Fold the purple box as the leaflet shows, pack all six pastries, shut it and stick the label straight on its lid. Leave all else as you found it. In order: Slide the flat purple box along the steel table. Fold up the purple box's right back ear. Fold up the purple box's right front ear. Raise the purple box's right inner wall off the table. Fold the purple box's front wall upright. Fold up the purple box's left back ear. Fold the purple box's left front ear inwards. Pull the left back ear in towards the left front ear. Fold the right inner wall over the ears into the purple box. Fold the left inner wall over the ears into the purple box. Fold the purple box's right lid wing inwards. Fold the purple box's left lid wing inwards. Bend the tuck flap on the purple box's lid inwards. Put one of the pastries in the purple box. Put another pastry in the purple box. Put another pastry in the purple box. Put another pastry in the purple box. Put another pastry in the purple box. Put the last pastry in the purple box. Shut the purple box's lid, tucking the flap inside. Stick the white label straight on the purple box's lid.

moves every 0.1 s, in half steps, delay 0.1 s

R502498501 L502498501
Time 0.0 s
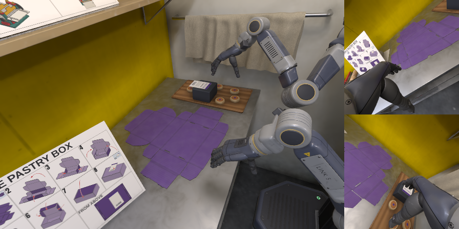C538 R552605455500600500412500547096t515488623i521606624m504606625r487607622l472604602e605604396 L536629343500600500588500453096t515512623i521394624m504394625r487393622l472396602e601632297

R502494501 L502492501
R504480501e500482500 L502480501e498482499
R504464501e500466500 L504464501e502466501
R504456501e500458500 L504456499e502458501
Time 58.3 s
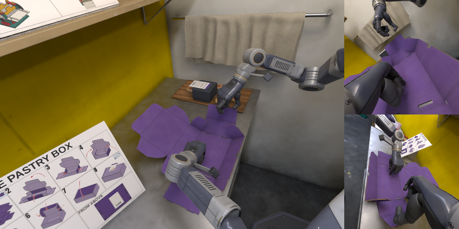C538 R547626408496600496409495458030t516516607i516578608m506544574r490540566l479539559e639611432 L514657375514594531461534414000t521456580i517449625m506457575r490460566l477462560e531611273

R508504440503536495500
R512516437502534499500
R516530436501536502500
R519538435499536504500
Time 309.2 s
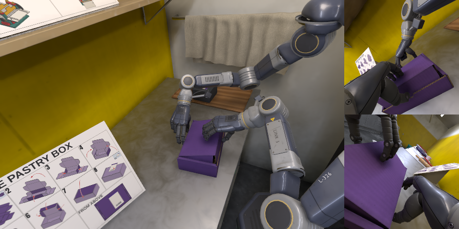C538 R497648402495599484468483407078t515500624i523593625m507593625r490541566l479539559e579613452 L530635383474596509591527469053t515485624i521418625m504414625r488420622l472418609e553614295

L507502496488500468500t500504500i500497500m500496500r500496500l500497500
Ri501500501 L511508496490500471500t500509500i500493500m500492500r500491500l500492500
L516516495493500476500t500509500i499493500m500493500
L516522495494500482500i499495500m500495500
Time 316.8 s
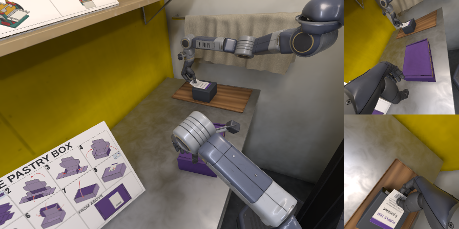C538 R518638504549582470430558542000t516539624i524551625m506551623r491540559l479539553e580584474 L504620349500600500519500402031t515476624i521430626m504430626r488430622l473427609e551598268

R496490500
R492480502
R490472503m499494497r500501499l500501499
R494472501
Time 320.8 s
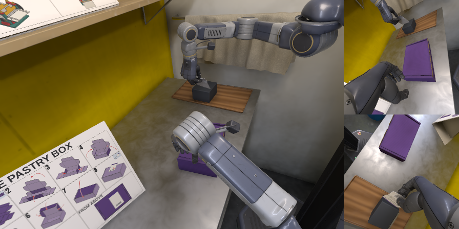C538 R521609456534574557460567437000t516540623i524551625m506550622r490543556l478542551e579563478 L504620349500600500519500402031t515476624i521430626m504430626r488430622l473427609e551599268

R511500456503462498500e488470496
R511500456502462499500e487474494
R511500456502464499500e483492491
R509500457502464499500e482498490
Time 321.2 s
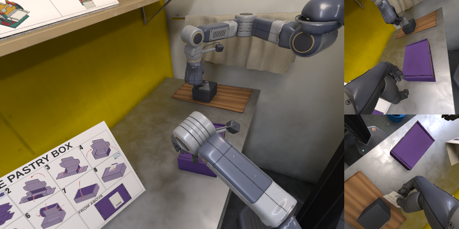C538 R522609446517573567480569430000t516540623i524551625m506550622r490543556l478542551e577559477 L504620349500600500519500402031t515476624i521430626m504430626r488430622l473427609e551598268

R509500460502466499500
R506500475502478499500
R504498491
hold
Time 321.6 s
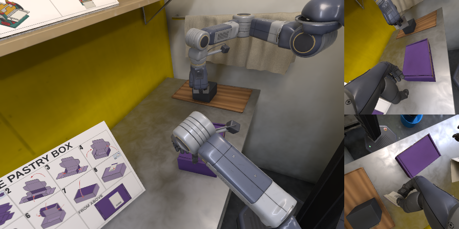C538 R523609440504571570496570429000t516540623i524551625m506550622r490543556l478542551e574559475 L504620349500600500519500402031t515476624i521430626m504430626r488430622l473427609e551599268

hold
hold
hold
R504500479500484500500
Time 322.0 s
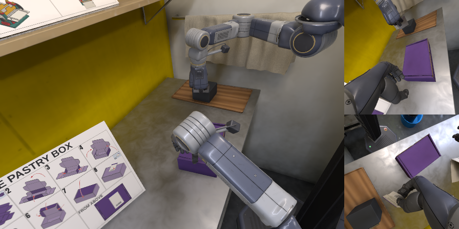C538 R523609440504571570496570429000t516540623i524551625m506550622r490543556l478542551e574559475 L504620349500600500519500402031t515476624i521430626m504430626r488430622l473427609e551598268

R508502458503468501500
R509502448505462501500
R506502448505462501500
R505504446504462502500e472492480
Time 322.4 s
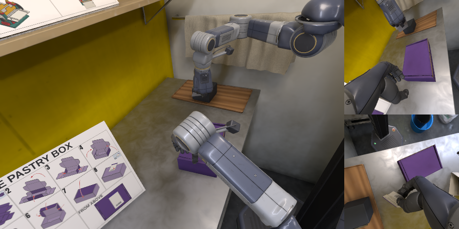C538 R523609433490570571509571431000t516540623i524551625m506550622r490543556l478542551e570559473 L504620349500600500519500402031t515476624i521430626m504430626r488430622l473427609e551599268

R504504444504462502500
R503504442504464502500t501512496m499492495
R502504441504464502500
R505504441505462504500
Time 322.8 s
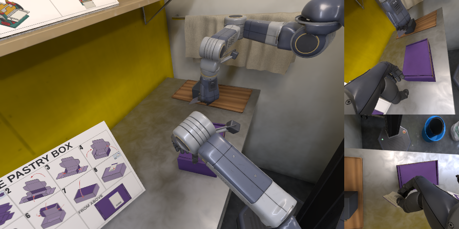C538 R522611418466567566529574440000t516540623i524551625m506550622r490543556l478542551e563558468 L504620349500600500519500402031t515476624i521430626m504430626r488430622l473427609e551599268

R503504442503462505500
R503504442502462503500
R501506443504462502500e469492463
R501506443505464504500
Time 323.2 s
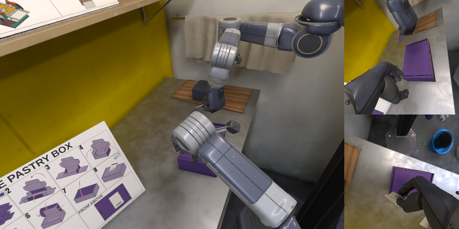C538 R522612405446564555543577453000t516540624i524551625m507550622r490543556l478542551e556558461 L504620349500600500519500402031t515476624i521430626m504430626r488430622l473427609e551599268

R501504443505464504500
R502506445505462504500
R503512447505464504500
R502526457504472507500
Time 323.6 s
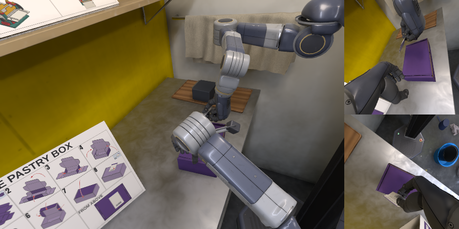C538 R521613392430560540552580470000t516540624i524551625m507550622r490543556l478542551e549557452 L504620349500600500519500402031t515476624i521430626m504430626r488430622l473427609e551599268

R503540470504480507500
R502548485504488507500
R504550495502496508500e495520487 L500500504
R510546497502500511500e494514485 L494506522500506500500
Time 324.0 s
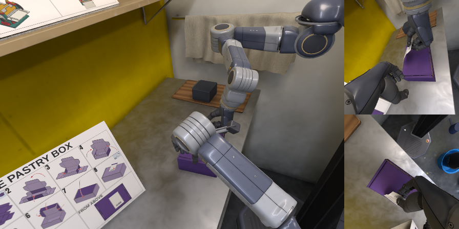C538 R520622386423555532551584480000t516540624i524551625m507550622r490543556l478542551e546561446 L504620349500600500519500402031t515476624i521430626m504430626r488430622l473427609e551599268

R514538496503500510500e492516484 L487514545500514500500
R516532495502500508500 L481520562500518500500
R514530496502500508500 L477522570501520502500
R514528496 L480520561501518502500
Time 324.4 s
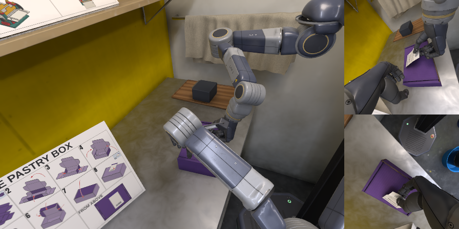C538 R523631385419548534544588482000t516540624i524551625m507550622r490543556l478542551e544564443 L500623360501600500509500400031t515476624i521430626m504430626r488430622l473427609e545597275

R514522496 L487512545500512500500
R509512499 L494504522
hold
R503498498 L503500498501500502500
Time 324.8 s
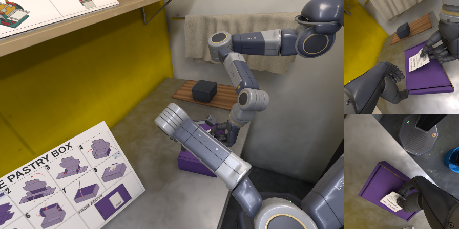C538 R524635384418547534544588482000t516540624i524551625m507550622r490543556l478542551e544567441 L497626368501600500501500400031t515476624i521430626m504430626r488430622l473427609e540595284

Ri498496498
hold
R500498504500496500500
R501498509500492500500
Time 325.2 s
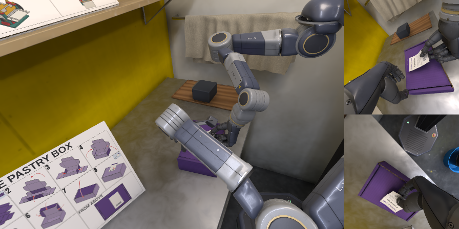C538 R524635384418547533544588482000t516540624i523552625m507550622r490543556l478542551e544568441 L497626368500600500501500400031t515476624i521430626m504430626r488430622l473427609e541595284

R502500511500490500500
R503500510500492500500
hold
hold
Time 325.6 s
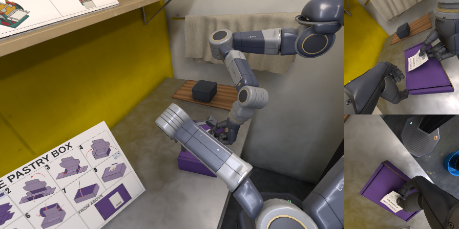C538 R524635386417547529545588485000t516540624i523552625m507550622r490543556l478542551e545566444 L497626368500600500501500400031t515476624i521430626m504430626r488430622l473427609e541595284

hold
L513504530500502500500
L525512562500506500500e487496536
L533518583500508500500e483494550
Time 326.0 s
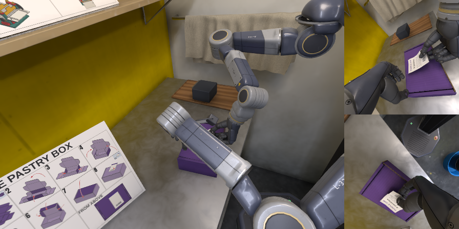C538 R524635386417547528545588485000t516540624i523552625m507550622r490543556l478542551e545566444 L499627372501600500499500400031t515476624i521430626m504430626r488430622l473427609e540596285

L534520589500508500500
L530530578500506500500
L523538554501504502500
L513538525
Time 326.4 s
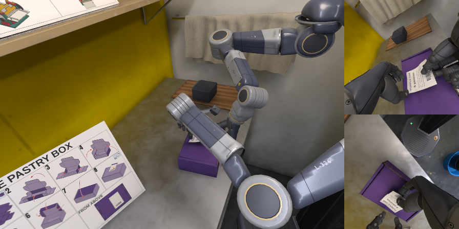C538 R524635386417547528545588485000t516540624i523552625m507550622r490543556l478542551e545566444 L505633390501600500494500400031t515476624i521430626m504430626r488430622l473427609e537595297

L506534506
L502528499
L502522499
Lt499500501
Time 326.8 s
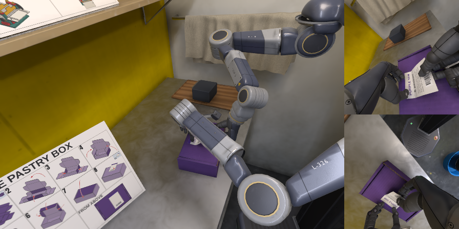C538 R524635386417547528545588485000t516540624i523552625m507550622r490543556l478542551e545566444 L506639392500600501494501400031t516476624i521430625m504430625r488430622l473427609e539599300

L502514496m500499500
hold
Rt501513495i500496499
Rt501510497i500497500m499494497
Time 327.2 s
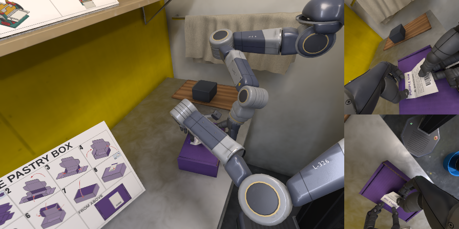C538 R524635386417547528545588485000t516540624i523552625m507550622r490543556l478542551e545566444 L506639392500600500494500400031t516476624i521430626m504430625r488430622l473427609e539599300

R501496502t500503499i500499500m499498499
R499494503t500499500i499501500m500501500
R499494503t500498500i500504500m500502500 Li501500500
R498494501t500497500i500505500m501504500
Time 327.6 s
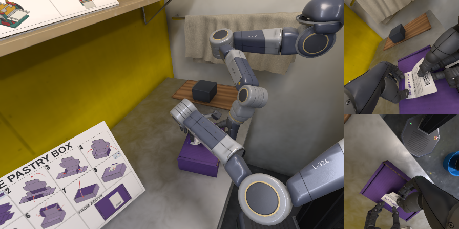C538 R524634386417547528545588485000t516538624i523553625m506551623r490543556l478542551e545566444 L506639392500600500494500400031t516476624i521430626m504430625r488430622l473427609e539599300

R498494501t500496500i500505500m501505500
R498494501t500488500i500513500m500513501r500498504l501498502 Lt498501501
R498494501t500488501i500513500m500517502r500499504l500499502
R499494503t499490500m500520502r500498507l501498506 Lt498502500
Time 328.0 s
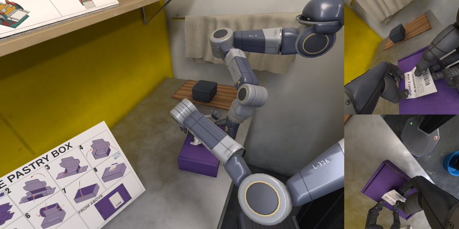C538 R524633386417547528545588485014t516531624i523562625m507559623r490542558l478541552e545565445 L506639392500600500494500400031t515476625i522430625m504430625r488430622l473427609e539599300

R498496504m499516502l500499503 Li499500500
R498496501m499507501r500500504
R498494501t500499500i501501500m499497501r500500502l500499503 L501514497
R498494501m500493500r500500502
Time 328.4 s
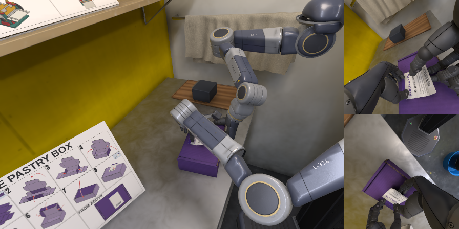C538 R523632387417547528545588485034t515524624i523569625m506577625r490541563l478540556e545565445 L506639392500600500494500400031t515477624i521431625m504430625r488430622l473427609e539599300

R503496501
R508498498i500501500r500500502l500500502
R514500496
R518502494500498500500 Li500498500m499499500
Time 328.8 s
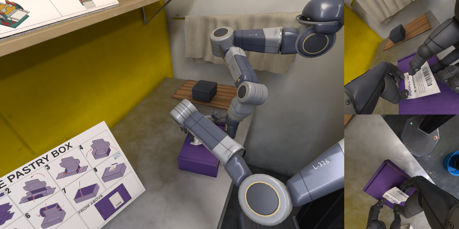C538 R524631386417547529545588485032t515524624i524571626m506571626r490541566l478539559e545564445 L506639392500600501494501400031t515477624i521431625m504430625r488430622l473427609e539599300

R522500494
R527498491 Lm499499501
R538498486i500498499m500497498 Lt498500501
R545496485 Lt498497499i500500501
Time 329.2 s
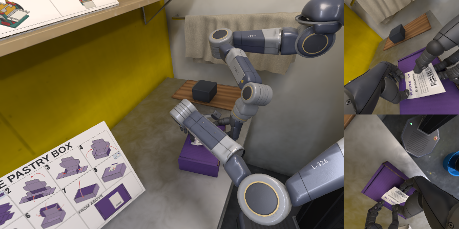C538 R527632385416547528544588485033t515524624i524572626m506572627r490541566l478539560e545565444 L506640392500600500494500400032t517477624i521430625m503430625r488430622l473427609e539599300

R529496490i500497500 Lt499493499i500503500m501501500
Lt498501500i500501500m501499500
Ri500499500
R502500499i500501500
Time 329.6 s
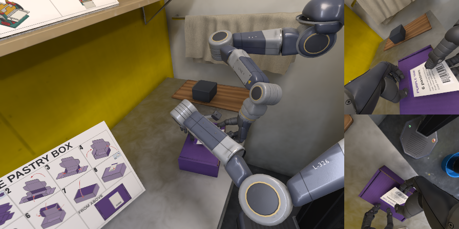C538 R532631384416547528545588485030t515524624i524569625m506569624r490541566l478539560e544567441 L506640392500600501494501400027t515473624i521430625m504431625r488430622l473427609e539599300

Ri500501500m501500500 Lt499505501m500498501
hold
Lt499506501
Rm500500501 Lt499507501m500497501
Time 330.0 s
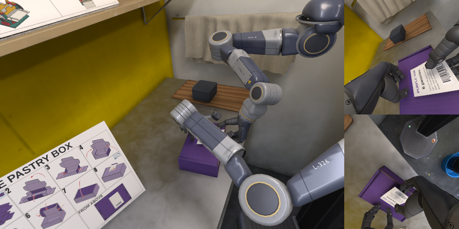C538 R532631384416547528545588485031t515524624i524570625m507569624r490541566l478539560e544567441 L506640392500600501494501400027t515473624i521430625m504431625r488430622l473427609e539599300

R500500500t500505500i500495500m499501501 L501510495t499510501i500497500m500495501r500498500l500498500
R502502499 L503502493t499511501m500494501
R503504498i500495500 L502490492497502499500t499508502i499499501m500496502r500500499l500501500
R503504498t500504500i500495500m500501500 L501478486t500501500m500498501e492486491
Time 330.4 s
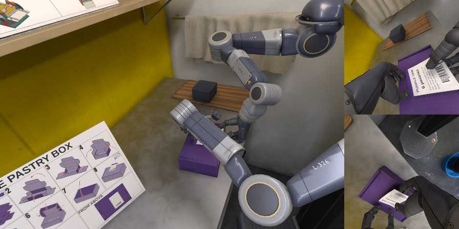C538 R532632383416547528545588485025t515528624i524566625m506569625r490541566l478539560e544567441 L506639392500600500494500400037t515480624i521428625m504428625r488428622l473426609e539599300

R506504499t500504500i500495500 L496468474500502500500t501490499i500503500m500503500r500501500e491484482
R506504499i500495500 L486460450500506500500t501483497i500507498m500506498e496484470
R505504497t500504500i500495500 L476456433500506500500t500497500i501501500m500503500e497484464
R505504497t500504500i500495500 L475462435500506500500i500499500m500501500e498484466
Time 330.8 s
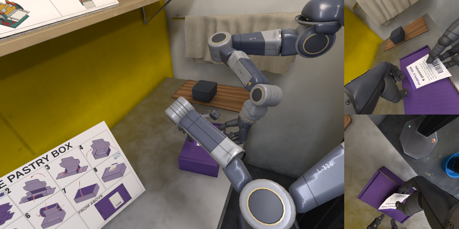C538 R533633383416547528545588485019t515532624i524560625m506570625r490541566l478539560e543568440 L503632383500600500490500400024t515471623i521433625m504431625r488429622l473428609e538596295

R503504498i500494500 L482470450
R504504500t500504500i500494500 L492484475500502500500
R505504501t500504500i500494500
R505504501
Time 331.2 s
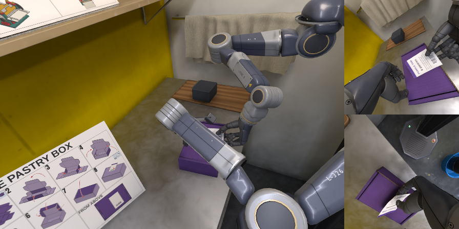C538 R533634383416547528545588485011t515536624i524554626m506570625r490541566l478539560e543568440 L500627375500600501488501401030t515476625i521430625m504431626r488429622l473428609e538594289

R504504500t500504500
Rt500504500
Rt500504500
R502500499t500500499i499498500m500499500
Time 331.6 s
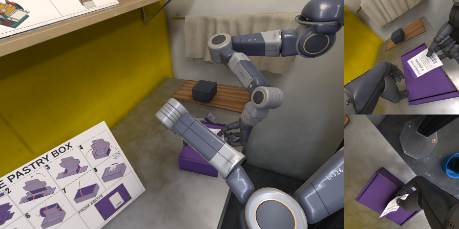C538 R534634383416547528545588485006t515540624i524551626m506570625r490541566l478539560e543569440 L500627375500600500488500401030t515476625i521430625m504431626r488429622l473428609e538594289

Rt500504498i499495498m500497499r500500499l501501499
Rt501508496i498493497m500495498r500500497l501500497
Rt501511496m500495498
Rt502510497i499498499m500497499r500500497l501500497
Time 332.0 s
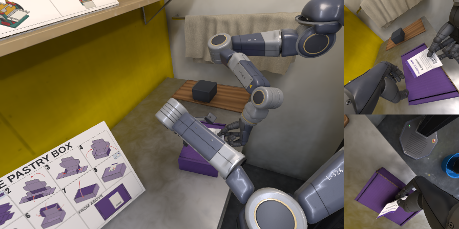C538 R534634383416547528545588485001t514541624i523547625m506567624r490541564l479539558e543569439 L500627375500600500488500401030t515476625i521430625m504431626r488429622l473428609e538594289

Rt503507498i500499500m500500501r500500497l501500497
Rt503505499i499498500
Rr500500497l500500498
Rt502505499m500499500r500500497l500500498
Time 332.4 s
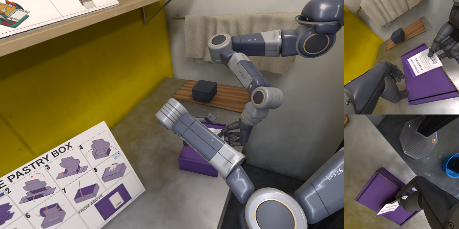C538 R534634383416547528545588485000t513543623i524548625m506566624r490541561l480539555e543569439 L500627375500600500488500401030t515476625i521430625m504431626r488429622l473428609e538594289

hold
R503500501
Ri499495499r499501498l500501499
hold
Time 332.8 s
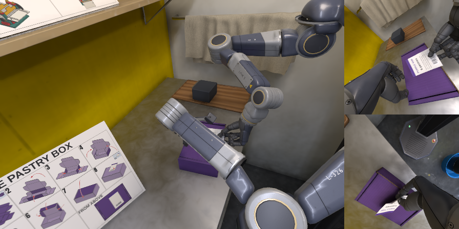C538 R534635383416547528545588485000t513544623i523549625m506565624r491540559l479539553e543569440 L500627375500600500488500401030t515476625i521430625m504431626r488429622l473428609e538594289

hold
L503498498
Rt503506498i499496498m500499499r500501499l500501499
hold
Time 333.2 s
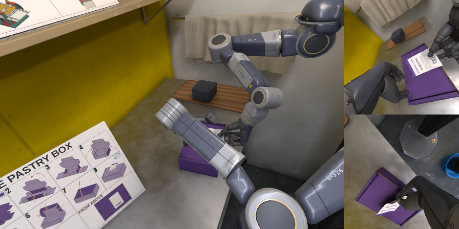C538 R534635383416547528545588485000t513543623i524548625m506565624r490541558l479540552e543569440 L500627375500600500488500401030t515476625i521430625m504431626r488429622l473428609e538594289

hold
hold
hold
R497492502
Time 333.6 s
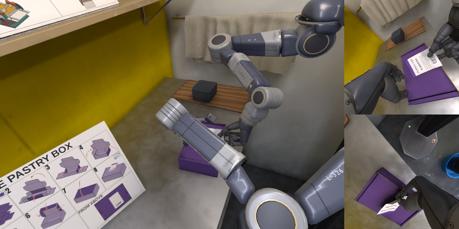C538 R534635383416547528545588485000t513543624i524547624m506564624r490542557l478541551e543569440 L500627375500600500488500401030t515476625i521430625m504431626r488429622l473428609e538594289

R490488503
R485492506e503486510
R479496508e504486511
R479498508e505492513
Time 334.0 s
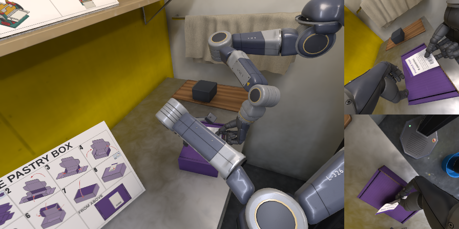C538 R532633384416547528545588485000t513543624i524547624m506564624r490542557l478541551e544567441 L500627375500600500488500401030t515476625i521430625m504431626r488429622l473428609e538594289

R481500507e505494509
R487506505
R493508504
hold
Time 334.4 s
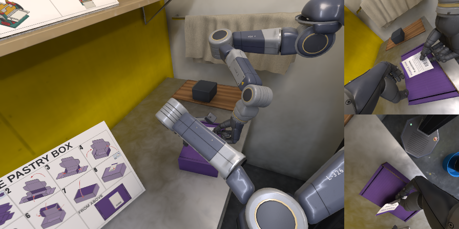C538 R527634386416547528545588485000t513543624i524547624m506564624r490542557l478541551e545566443 L500627375500600500488500401030t515476625i521430625m504431626r488429622l473428609e538594289

R502502499
hold
hold
Rr500501500
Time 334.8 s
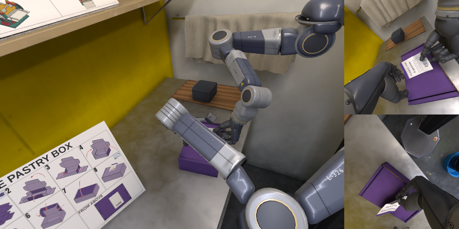C538 R527635386416547528545588485000t513543624i524547624m506564624r490542557l478541551e545566443 L500627375500600500488500401030t515476625i521430625m504431626r488429622l473428609e538594289

R503498501t503502499i501505502m500500501r500500502l500500501
Rt502493500i501510501r500499504l500499503
Rt502487501i501515501m500500502r500498508l501498507
Rt501486501i500510499
Ri501512500
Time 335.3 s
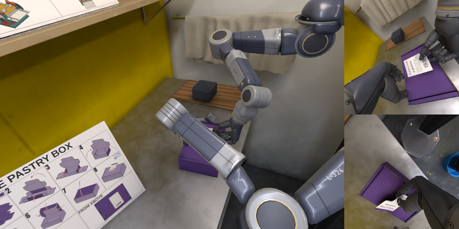C538 R527634386416547528545588485006t515538624i524554625m506565625r490541561l478540555e545566444 L500627375500600500488500401030t515476625i521430625m504431626r488429622l473428609e538594289

Rt500497500i499510499r500500502l500500502
Ri499509499
Ri498505499
Ri499502500
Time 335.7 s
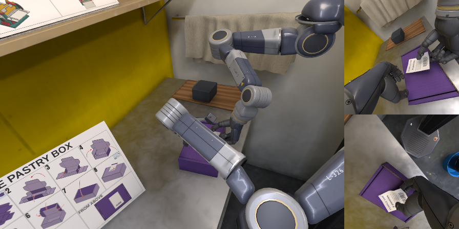C538 R527634386416547528545588485021t515529624i524566625m506565626r490540565l479539559e545566444 L500627375500600500488500401030t515476625i521430625m504431626r488429622l473428609e538594289

Ri499500501
Ri500498501
Ri500497501
hold
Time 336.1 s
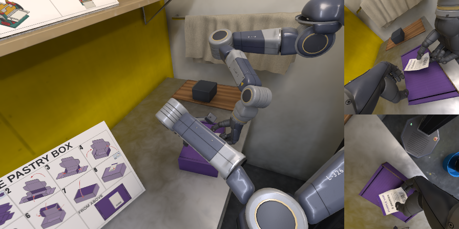C538 R527634386416547528545588485022t515529624i523569625m506565626r490540566l479539559e545566444 L500627375500600500488500401030t515476625i521430625m504431626r488429622l473428609e538594289

Ri500497500
hold
Ri501497500
hold
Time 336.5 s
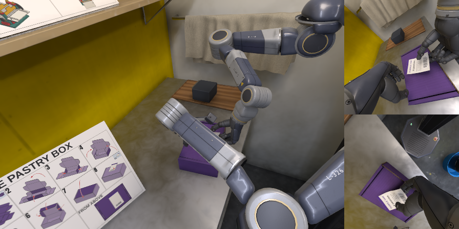C538 R527634386416547528545588485021t515529624i523565625m506565626r490540566l479539559e545566444 L500627375500600500488500401030t515476625i521430625m504431626r488429622l473428609e538594289

hold
hold
R501498502500496500500
R499498503500490500500
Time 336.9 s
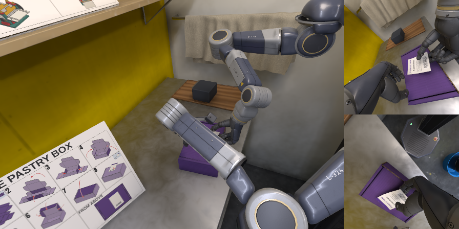C538 R527634386416547528545588485020t515529624i524563625m506565626r490540566l479539559e545566444 L500627375500600500488500401030t515476625i521430625m504431626r488429622l473428609e538594289

R500500504500486500500
R500500504501486502500
R500498504501488502500i500501500
R501498502500488500500
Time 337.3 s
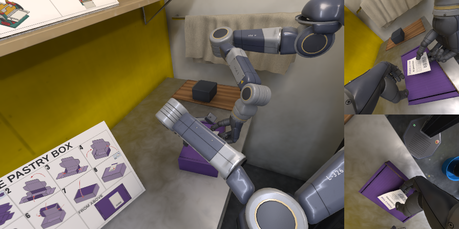C538 R526634386414547520546588490020t515529624i524563625m506565626r490540566l479539559e546565446 L500627375500600500488500401030t515476625i521430625m504431626r488429622l473428609e538594289

R499500503500488500500
R500500504500486500500
R500498504500486500500
R500498504500488500500
